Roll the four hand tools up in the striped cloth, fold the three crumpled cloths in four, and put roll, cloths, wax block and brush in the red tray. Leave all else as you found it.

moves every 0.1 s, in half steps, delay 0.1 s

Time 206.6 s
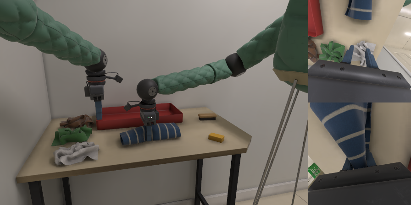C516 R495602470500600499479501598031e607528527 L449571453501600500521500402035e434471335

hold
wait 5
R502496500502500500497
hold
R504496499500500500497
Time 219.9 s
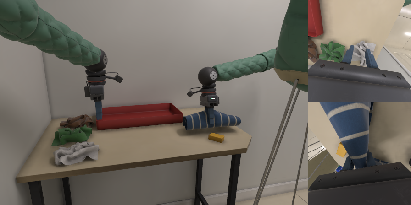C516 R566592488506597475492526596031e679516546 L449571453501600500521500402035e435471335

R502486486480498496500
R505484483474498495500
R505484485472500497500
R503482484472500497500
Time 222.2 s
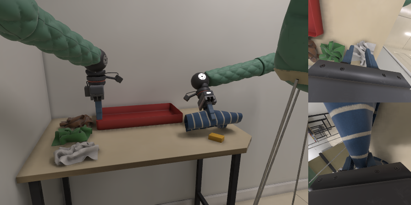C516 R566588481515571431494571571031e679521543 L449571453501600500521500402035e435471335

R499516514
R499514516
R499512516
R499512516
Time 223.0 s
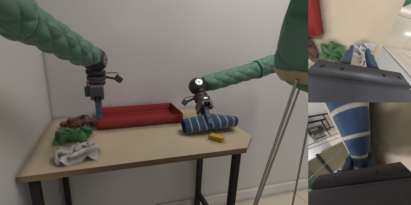C516 R565595488515571431494570571031e678522543 L449571453501600500521500402035e435471335

R499506518
R499506516
R500504512
R500500510
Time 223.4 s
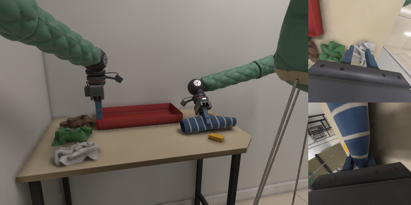C516 R564597492515571431494570571031e677522543 L449571453501600500521500402035e435471335

hold
R502498500
hold
R502498500
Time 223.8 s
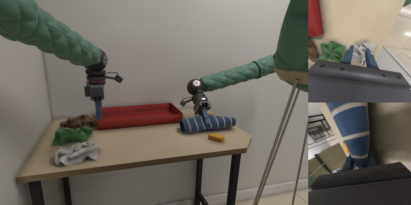C516 R564597493515571431494570571031e677522543 L449571453501600500521500402035e435471335

hold
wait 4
R502494498504500501512
R502490498508500503537
R501488504515498505500
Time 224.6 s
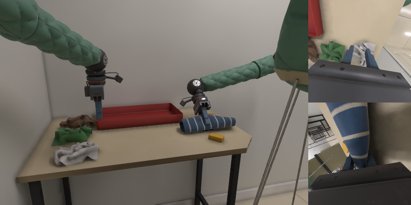C516 R564596493514572432494569572036e678522543 L449571453501600500521500402035e435471335

R500488512524500504540
R498490520528500505525
R499496530528500505525e493478515
R497496530527500507500
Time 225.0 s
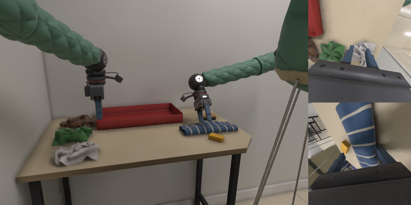C516 R563595495512583446491555583101e678517546 L449571453501600500521500402035e435471335

R496498532525500507500
R498496520518500503500
R499494514512500502500
R500494512508500501500
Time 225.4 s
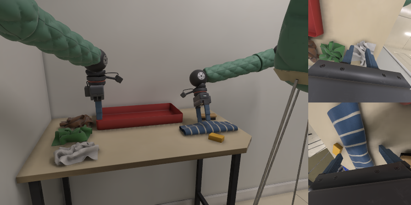C516 R562594501509591460490541591110e678514547 L449571453501600500521500402035e435471335

R500492510508500501500
R499478506511500504500
R497464504515498505500
R497456504518498503500
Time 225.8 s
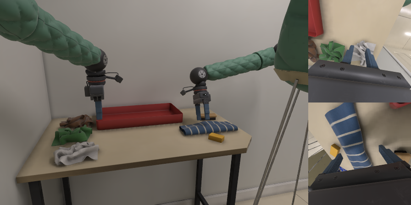C516 R561591503507594467489534594110e679512549 L449571453501600500521500402035e435471335

R494454499518498503490
R482460489517496505500
R468468476519494506480
R461472471521494506500
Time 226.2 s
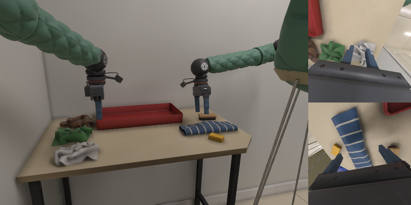C516 R558582502504598480485520597091e673510550 L449571453501600500521500402035e435471335

R460472473521494506490e436498505
R462472473519494506500
R466472474518494503500
R481482482512496502500
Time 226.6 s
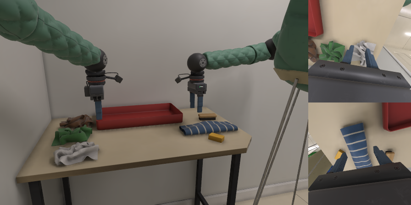C516 R549577496501600496480504598080e661510551 L449571453501600500521500402035e435471335

hold
R504498501
hold
R500498498500500500495
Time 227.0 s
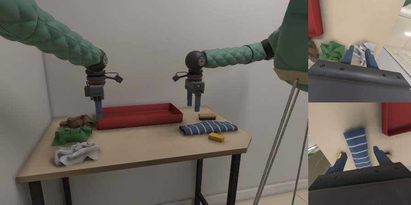C516 R547575494500600500479500598080e659510551 L449571453501600500521500402035e435471335

R486498487 L494494497
R470500476500500500490 L483490495
R448500460 L472484495
R436500450500500500495 L466482496500500502497
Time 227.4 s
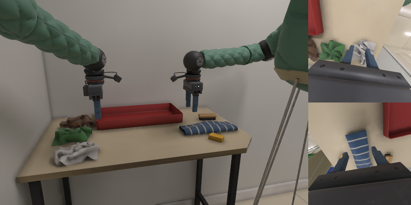C516 R543576492500600500479501598070e655511550 L447570452501600500521500402035e435470334

R429502444 L462480495e497488506
R430502447502500502495e409518475 L463478493
R430500447e407514473 L462476495
R431500445500500502495 L462478495
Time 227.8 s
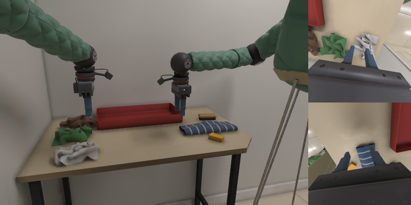C516 R526577479500600500479500598060e631517544 L437566451500600500521500402032e434467332

R431500445 L463478493
R428500446500500500495 L463478493
R430500447 L463480493
R430502447500500500496 L465480494
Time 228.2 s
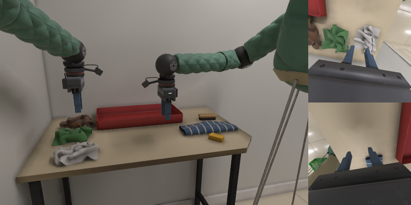C516 R512577468500600500479500598050e617520538 L429563450500600500521500402032e434466330

R430504449e417504455 L466480496
R428506450500500502496 L464478496
R425510452 L462478495
R425514452502500502496 L465480494
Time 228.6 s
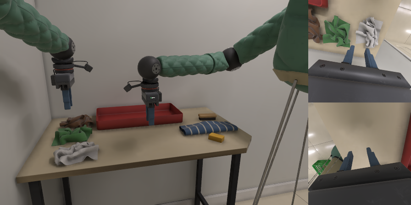C516 R493579455501600500479500598042e596522525 L419558449500600500520500402032e435464328

R427514454 L472484495
R425514454502500502496 L480486496
R427514456e426496436 L490490498
R427514456502500502496e427492434
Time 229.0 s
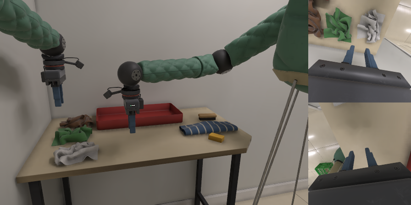C516 R476583445500600501479499598034e581522512 L413556448500600500521500402032e435463328

R425514454
R427514454
R436516462
R448518470
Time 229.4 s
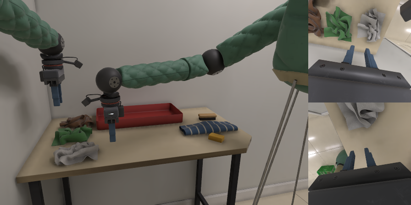C516 R459587435500600501479499598030e567522497 L413556448500600500521500402032e435463328

R463520481
R474522489
R479524494
R479522492
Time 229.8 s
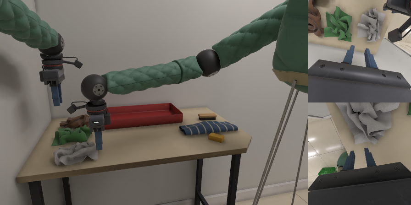C516 R451593431500600501479499598030e562522489 L413556448500600500521500402032e435463328

R483518493
R487512494
hold
R502498500
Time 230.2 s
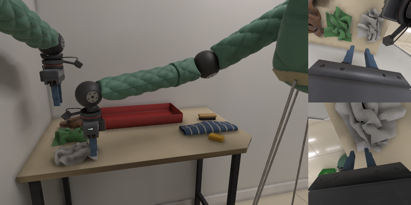C516 R447597430500600501479499598030e560523485 L413556448500600500521500402032e435463328

hold
hold
hold
R502496498
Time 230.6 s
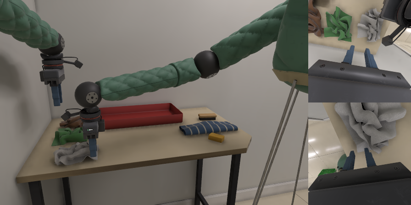C516 R447597430499600501479499598030e560523485 L413556448500600500521500402032e435463328

hold
R502494498
hold
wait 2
R504506499e485494481
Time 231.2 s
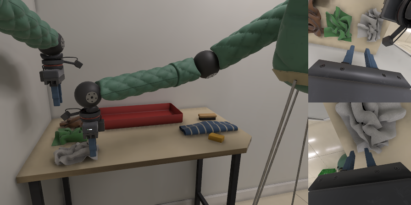C516 R447597430499600501479499598030e560522485 L413556448500600500521500402032e435463328

R502514498e485496479
R500516498e488502476
R503516496
R502510498
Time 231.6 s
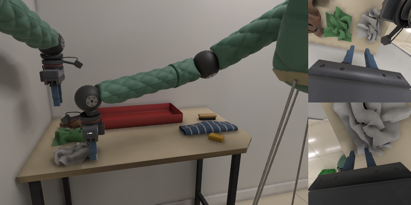C516 R446601430499600501479499598030e560523484 L413556448500600500521500402032e435463328

R504506499
R504504499
R502504500
hold
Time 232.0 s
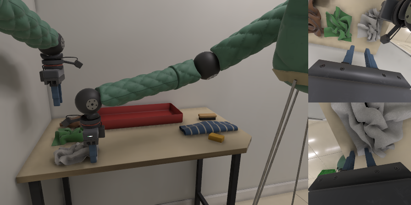C516 R446603429499600501479499598030e560524483 L413556448500600500521500402032e435463328

hold
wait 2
R504500501500500500495
hold
hold
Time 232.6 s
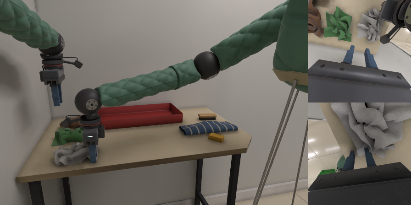C516 R446603430499600502479498598026e560523483 L413556448500600500521500402032e435463328

R502500500
R502500500500500500494
hold
R504500501
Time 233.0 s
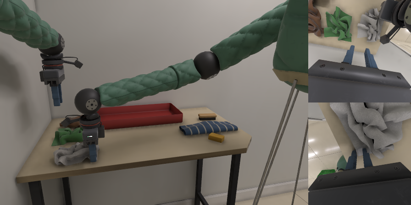C516 R446603430499600502479498598020e560523483 L413556448500600500521500402032e435463328

hold
R504500503498500500494
hold
R504500503500500500500
hold
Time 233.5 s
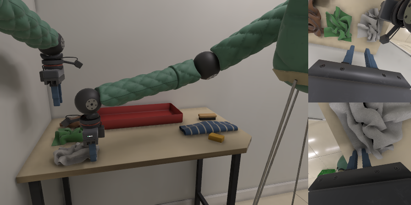C516 R446603430500600501479499598014e560523483 L413556448500600500521500402032e435463328

R504500503500500500493
R504500503500500500493
R503502505
hold
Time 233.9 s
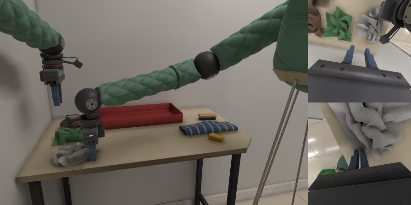C516 R446603430500600501479499598007e560523483 L413556448500600500521500402032e435463328

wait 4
R504494503
R504488503
R506484503
R506480501500500500495
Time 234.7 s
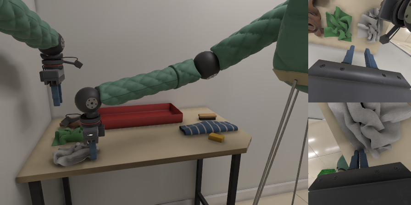C516 R446601431500600501479499598004e560523484 L413556448500600500521500402032e435463328

R504480499
R504482499
R504488501
R504494501
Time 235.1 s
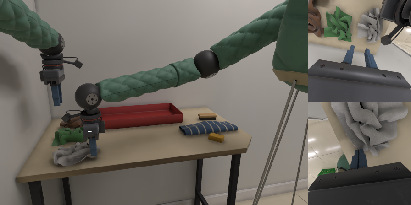C516 R447598431500600501479499598002e560522485 L413556448500600500521500402032e435463328

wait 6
R504496501
hold
hold
hold
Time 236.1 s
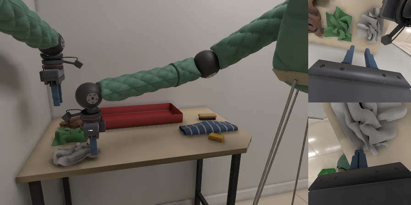C516 R447598431500600501479499598002e560522485 L413556448500600500521500402032e435463328

R504490501
R508482503
R511468508
R514454513
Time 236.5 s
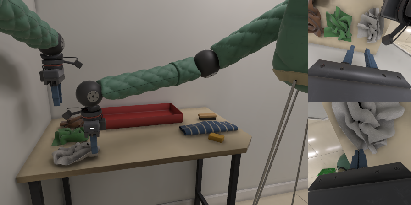C516 R448595432500600501479499598002e561521488 L413556448500600500521500402032e435463328

R516444515
R519438518e498476524
R519436518
R520434516
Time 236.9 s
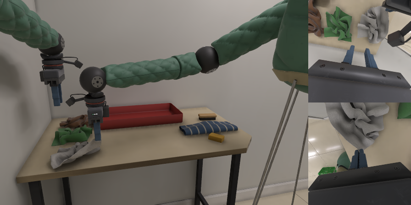C516 R451582436499600501479499598002e563517496 L413556448500600500521500402032e435463328

R519436518
R521436518
R525442519
R526444523
